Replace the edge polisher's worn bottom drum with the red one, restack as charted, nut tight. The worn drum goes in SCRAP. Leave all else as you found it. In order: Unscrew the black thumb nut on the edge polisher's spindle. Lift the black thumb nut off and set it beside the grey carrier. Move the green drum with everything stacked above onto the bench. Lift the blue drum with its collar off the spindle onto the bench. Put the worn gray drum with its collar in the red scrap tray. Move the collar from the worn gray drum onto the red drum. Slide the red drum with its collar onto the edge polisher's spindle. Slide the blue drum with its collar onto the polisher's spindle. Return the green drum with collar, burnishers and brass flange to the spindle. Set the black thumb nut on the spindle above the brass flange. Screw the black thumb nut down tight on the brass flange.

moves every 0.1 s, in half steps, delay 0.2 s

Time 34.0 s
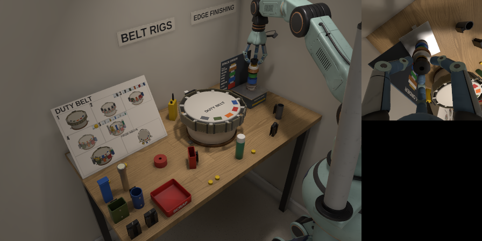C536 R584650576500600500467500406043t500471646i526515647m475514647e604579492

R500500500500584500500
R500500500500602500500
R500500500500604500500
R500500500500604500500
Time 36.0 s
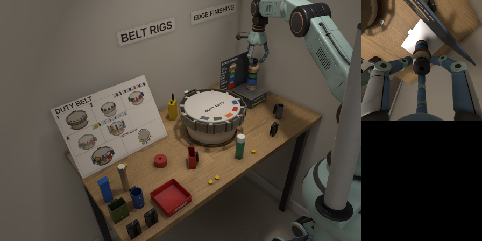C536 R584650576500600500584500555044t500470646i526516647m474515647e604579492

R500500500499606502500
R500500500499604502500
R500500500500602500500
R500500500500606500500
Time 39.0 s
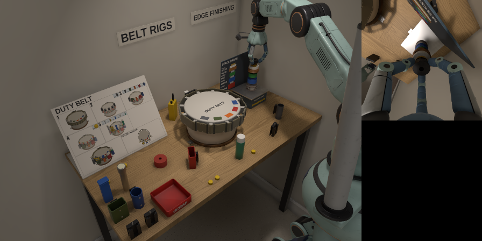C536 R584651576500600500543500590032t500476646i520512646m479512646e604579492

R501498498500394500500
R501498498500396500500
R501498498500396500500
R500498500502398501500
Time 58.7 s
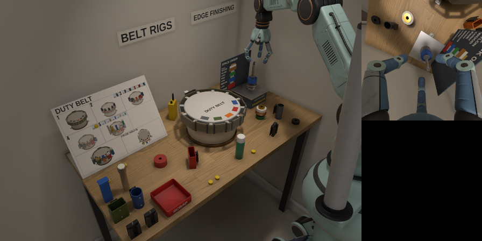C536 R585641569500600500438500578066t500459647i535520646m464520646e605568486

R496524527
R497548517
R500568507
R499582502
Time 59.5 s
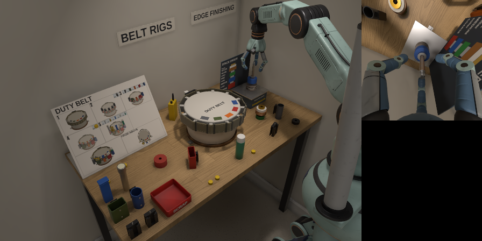C536 R584666576500600500438500578066t500459647i535520646m464520646e603582494

R500546500
R500526500
hold
R500502500
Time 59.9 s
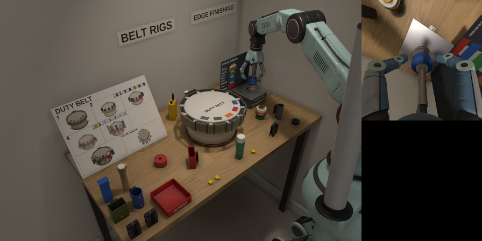C536 R584675576500600500438500578066t500459647i535520646m464520646e603586496

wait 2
Rt500505500i496498500m504498500
hold
Rt500505500m504498500
Rt500505500i496498500m504498500
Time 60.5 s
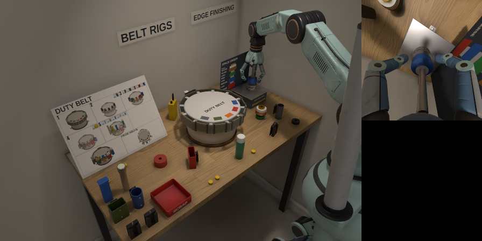C536 R584675576500600500438500578060t500463647i533519646m467519647e603586496

Rt500505500m504498500
Rt500505500i496498500m504498500
Rt500505500i497498500m504498500
Rt500505500i497498500m504498500
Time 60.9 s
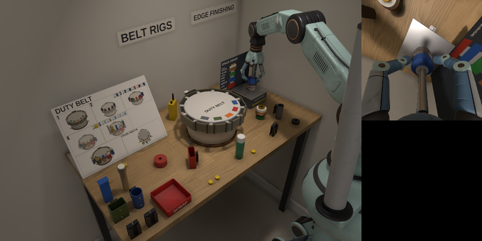C536 R584675576500600500438500578049t500469647i529517646m472516646e603586496

Rt500505500i497498500m504498500
Rt500501500i500500501m501500500
Rt500505498i494497498m507496498
Rt500510496i487493495m513492495
Rt500514495i483490493m517490493
Rt500513495i484491494
R500496500
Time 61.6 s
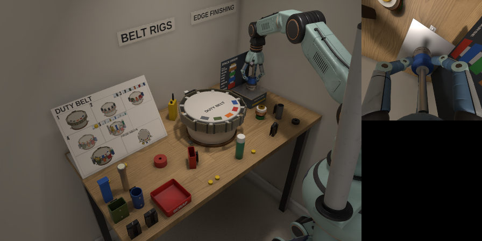C536 R584675576500600500438500578043t500472646i526515646m474515646e603586496

R500488500
R500474500
R500460500
R500446500
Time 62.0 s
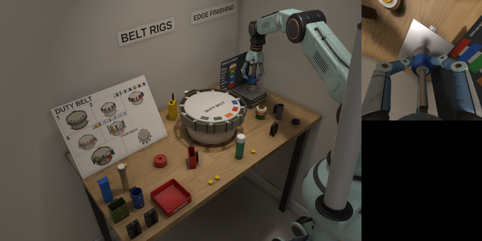C536 R584672576500600500438500578042t500472646i526515646m474515646e603584495

R499434502
R499428502
R500426500
R500426500
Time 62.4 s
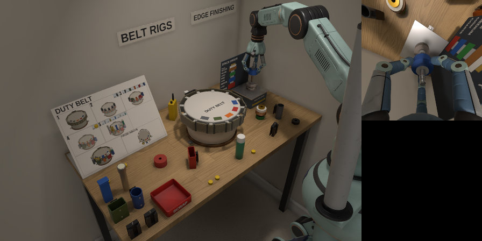C536 R584659576500600500438500578042t500472646i526515646m474515646e604580493

R499430502
R503440499
R506452497
R511468493
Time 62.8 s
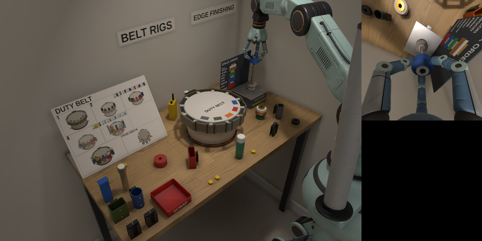C536 R585642576500600501438500578042t500473646i526515646m474515646e604577491

R517484487
R524500482
R532514477
R542530471
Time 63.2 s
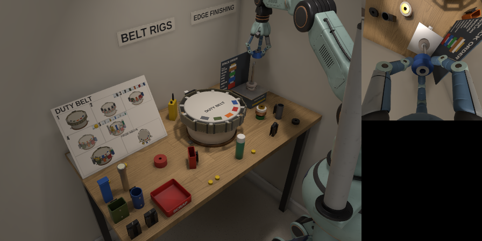C536 R588640573500600500438500578042t500473646i526515646m474515646e606572488

R550542467
R552554463
R553564461
R549574464
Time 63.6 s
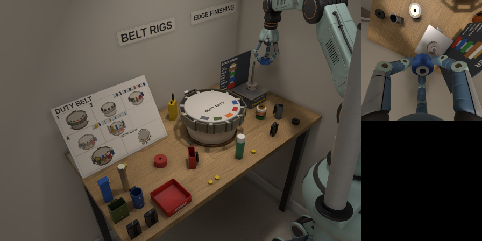C536 R598649566500600500438500578042t500473646i526515646m474515646e611564483

R544582468
R535586476
R527590481
R519596488
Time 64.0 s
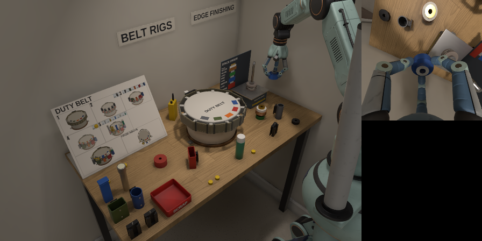C536 R608666559500600500438500578042t500473646i526515646m474515646e614563483

R510596494
R505594496
R502586497
R500570500
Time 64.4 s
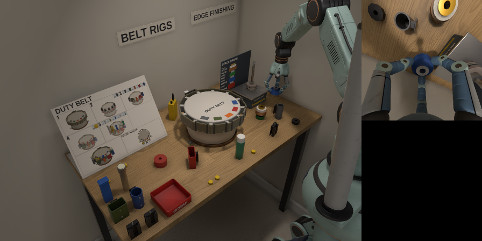C536 R611688557500600500438500578042t500473646i526515646m474515646e614571490

R498560499
R498544499
R500530500
R500516500
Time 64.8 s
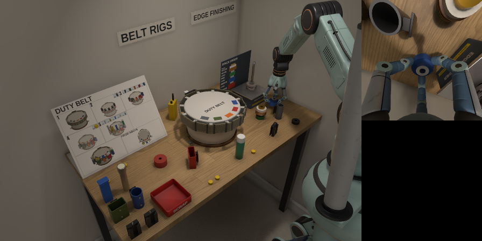C536 R611701557500600500438500578042t500473646i526515646m474515646e614579495

R500506500
R500500500
hold
hold
R500502500
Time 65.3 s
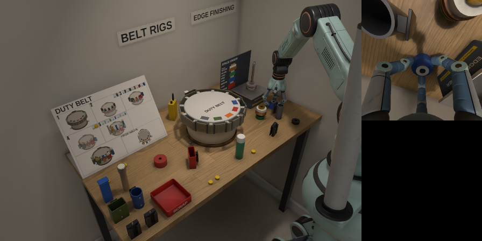C536 R611703557500600500437500578042t500473646i526515646m474515646e614580495

R500506500
R500510500
R500512500
R500512500
R500500500i484493494
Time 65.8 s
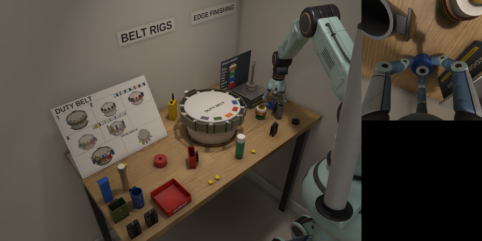C536 R611705557500600500437500578042t500473646i526515646m474515646e614581496

R500498500
hold
hold
hold
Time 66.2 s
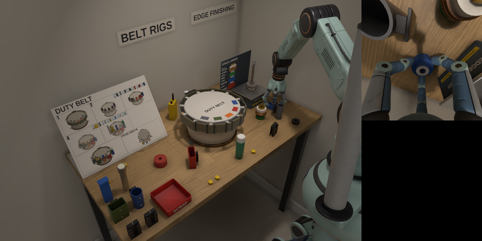C536 R611705557500600500437500578042t500473646i526515646m474515646e614581496

hold
Rt500493500i506503500m494503500
Ri505503500
Rt500494499i505503500
Rt500496500i506504501m494504501
Rt500499500i507504500m494504500
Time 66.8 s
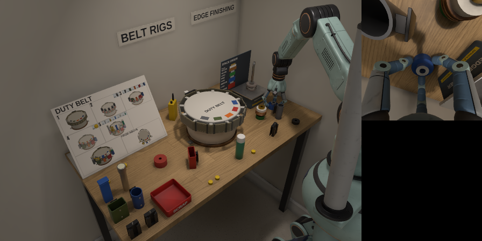C536 R611705557500600500437500578052t500467646i530517646m470517646e614581496

Rt500500501i507504500m494504500
Ri505503500m495503500
hold
hold
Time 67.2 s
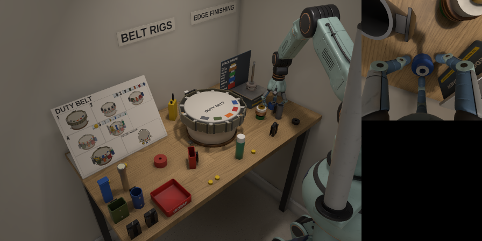C536 R611705557500600500437500578064t500466646i537521646m464521647e614581496

R500486500
R500470500
R499448502
R496428502501500503500
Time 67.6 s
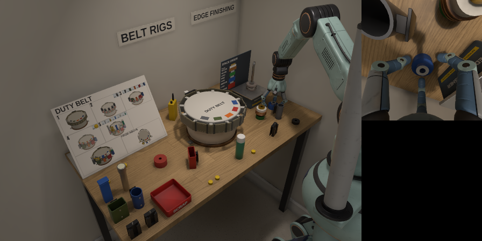C536 R611701557500600501437500578066t500466646i538522646m462522647e614579495

R489412507504500505500
R480404511506500506500
R470406520511500509500
R462410526515500511500
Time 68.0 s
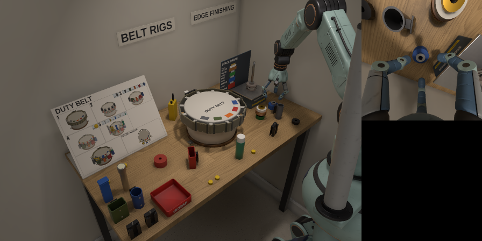C536 R608683559497600503438496578066t500466646i538522646m462522647e614568488

R458412529515500514500
R455414529517500515500
R455414529517500515500
R457414530517500515500
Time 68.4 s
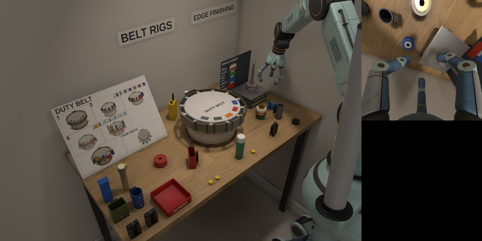C536 R600666564489598514439483577066t500466646i539522646m462522647e613560480

R461420528517500515500
R463428524515500514500
R470448520513500510500
R477470516509500508500
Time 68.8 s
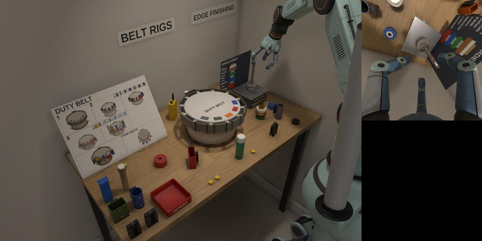C536 R591648571479594526441467574066t500466646i539522646m462522647e613555475

R485502510
R493534505503500502500
R499560502
R502574501
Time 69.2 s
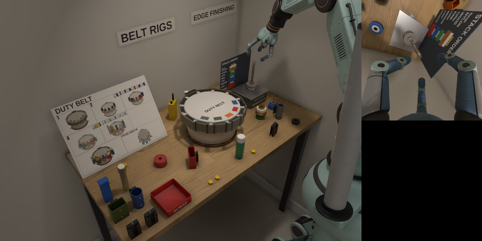C536 R586644574475592531443460572066t500466646i539522646m462522647e612555475

R500582500
R500584500
R501588498
R501586498
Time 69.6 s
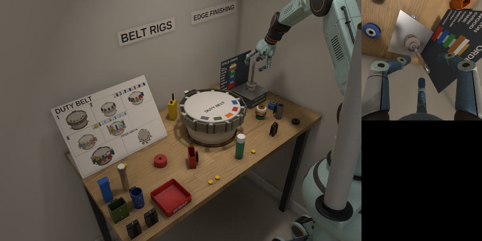C536 R586663574475591532443459571066t500466646i539522646m462522647e611561481

R501584498
R500576500
R500556500
R500538500
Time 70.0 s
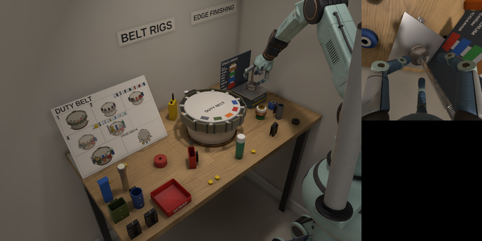C536 R586679574474591532443459571066t500466646i539522646m462522647e610569488

R501518498
hold
R500500500
hold
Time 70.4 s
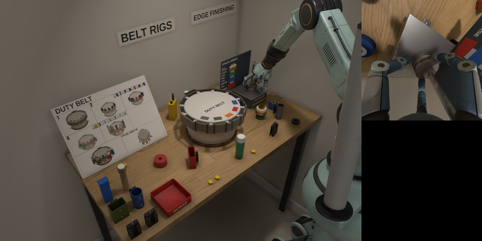C536 R586686574474591532443459571066t500466646i539522646m462522647e610572489

Rt500505500i496497500m504498500
R498500499
R496502500i496497500m505497500
Rt500505500i496498500m505497500
Ri496498500m505497500
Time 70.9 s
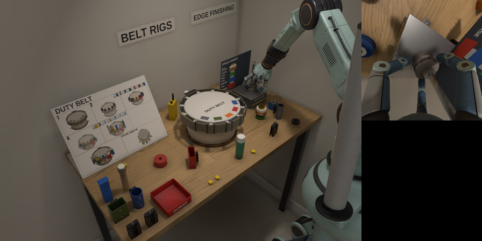C536 R586686574474591532443459571059t500470646i536520646m464521647e609572489

Rt500504500i496498500m505497500
Rt500499500i496498500m501500500
Rt500502499i498499499m503498499
Rt500508498i491495498m510494497
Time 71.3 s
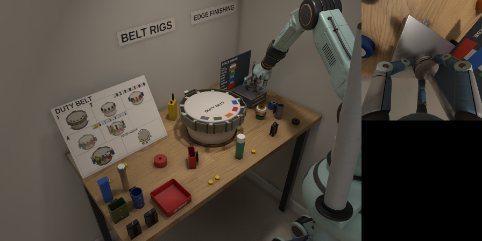C536 R585686574474591532443459571052t500472647i532518647m468519647e609572490

Rt500513495i485492495m516491494
Rt500514495i483491495m518490494
hold
Rt500512495
hold
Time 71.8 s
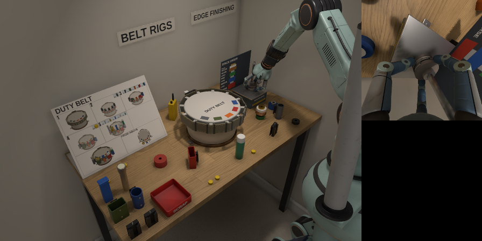C536 R585686574474591532443459571048t500475646i531517646m469517646e609572490

hold
R500492500
R500482500
R500468500
R500458500
R500456500498500499500
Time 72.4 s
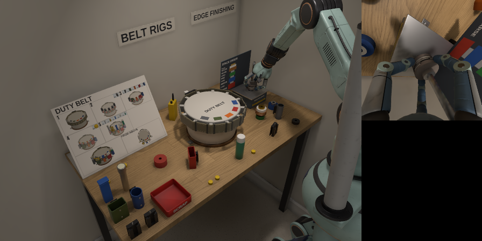C536 R586681574475591532443459571048t500475646i531517646m469517646e610570488

R499458502497500498500
R497464501493500496500
R497472501489500491500
R499474502485500489500
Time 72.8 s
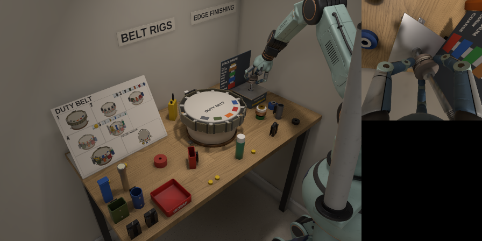C536 R586674574476593529442462573047t500475646i531517646m469517646e610566485

R499470502484500488500
R499468502485500486500
R499470502485500486500
R499472502484500488500
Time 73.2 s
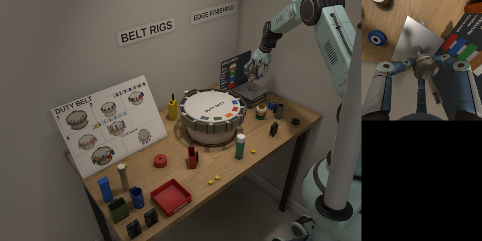C536 R586667574486598517439478576046t500477645i531517646m469517646e608568486

R499472502484500488500i483492494m518492494
R499474502485500486500
R499474502486500487500
R500474500487500490500t500509497m519493494
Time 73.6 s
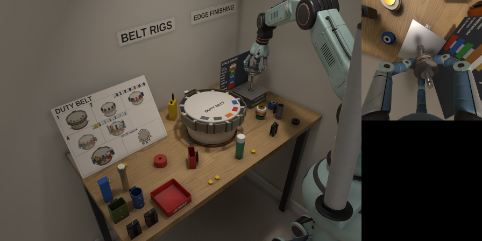C536 R586662574495600507438491578046t500477645i531517646m469516646e606573489

R500472500491500495500
R500464500495500497500
R500452500
R501442498
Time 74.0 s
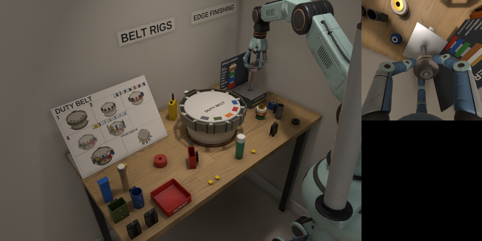C536 R586655574500600500438500579046t500478645i531517646m470517646e605576491

R501438498
R500444500
R500454500t500507497i481493494m519493494
R500468500
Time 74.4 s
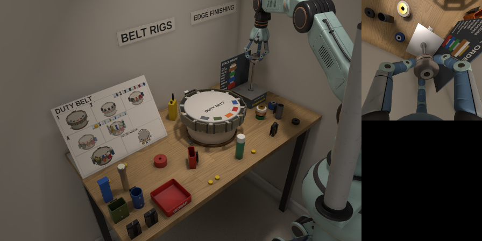C536 R586642574500600500438500579046t500478645i531517646m470517646e605574490

R500478500
R500488500
hold
Ri481493494m519494494
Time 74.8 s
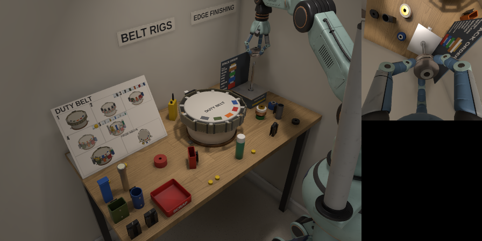C536 R586637574500600500438500579046t500478645i531518646m470517646e605574490

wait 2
R498492499
R498484496
R493480491i481494493m520495493
R488482484
R482492471
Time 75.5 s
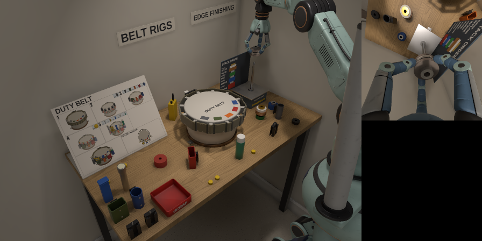C536 R586635573500600500438500579046t500478645i531518646m470517646e605573489

R475502460
R466510448
R460514437500498500500t500505498m519494494
R453518426
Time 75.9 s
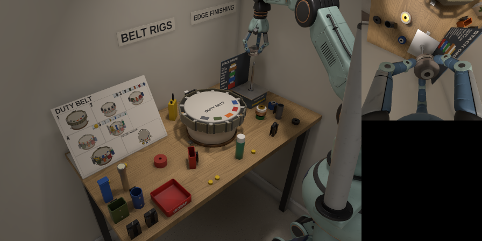C536 R581634566500600500438500579046t500479645i532518646m471518646e603564482

R450518420
R448520419
R446520418
R446520418i480495493
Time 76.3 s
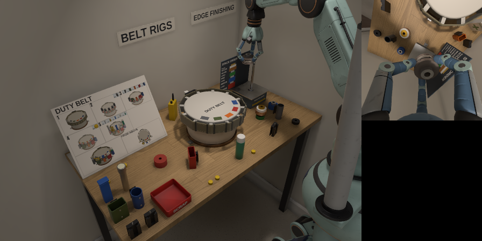C536 R569639548500600500437500578046t500478645i531518646m470518646e600554470

R447520416
R446520418
R446518418
R446518418t500504499i480494494m519495494
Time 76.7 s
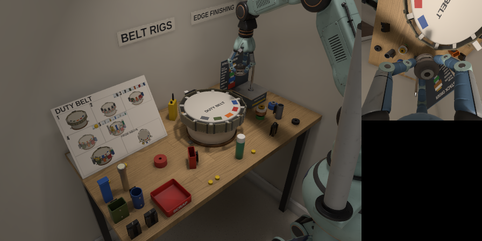C536 R558643532500600501437500578046t500478645i531518646m470518646e597548460

R447520416
R447520416
R446520418
R445520417
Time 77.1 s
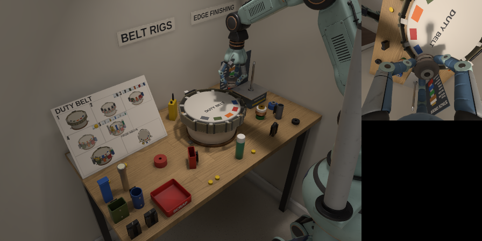C536 R547648513500600501437500578046t500478645i531518646m470518646e594545452

R446520418
R447520416
R447522416m520495493
R446522415i480495493
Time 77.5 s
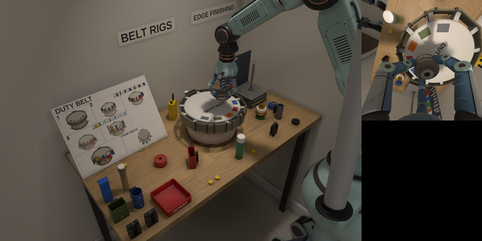C536 R535653495500600501437500578046t500478645i531518646m470518646e590544447

R446520418497498501500
R446520418
R447520416t500503499
R447522416i479495494
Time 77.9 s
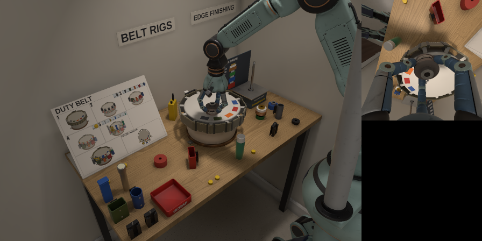C536 R521658474500600500437500577046t500478645i531518646m470518646e584545442

R447520416
R446520415
R446520418
R448522419
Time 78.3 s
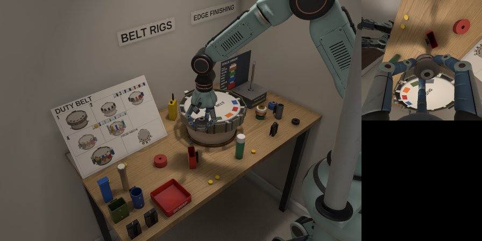C536 R511662458500600500437500577046t500478646i531519646m470518646e576548436

R447522416
R447520416
R446520418
R450522420
